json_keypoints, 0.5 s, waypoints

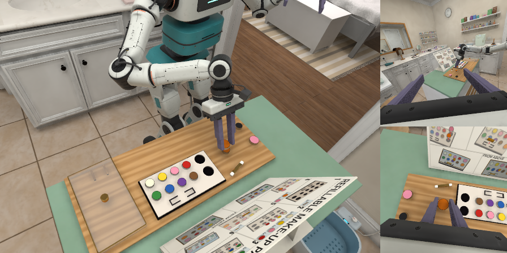R 556 -329 81, 41 -7 -91, -17 -99 0, 34. L 393 249 338, 49 -85 -19, -87 -49 -2, 128. Base. Camera 765 -779 706, -41 50 -76, 68 72 10
{"right": {"points": [507.6, -321.0, 190.0, 561.0, -302.6, 80.7, 551.7, -356.0, 80.6]}, "left": {"points": [334.1, 351.0, 360.6, 328.4, 212.2, 336.7, 457.1, 285.3, 339.8]}, "base": [0.0, 0.0, 0.000]}

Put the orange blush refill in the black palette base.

{"right": {"points": [529.8, -406.4, 172.9, 580.1, -410.3, 63.5, 574.9, -429.6, 63.6]}, "left": {"points": [334.2, 351.0, 360.6, 328.5, 212.2, 336.7, 457.2, 285.3, 339.7]}}
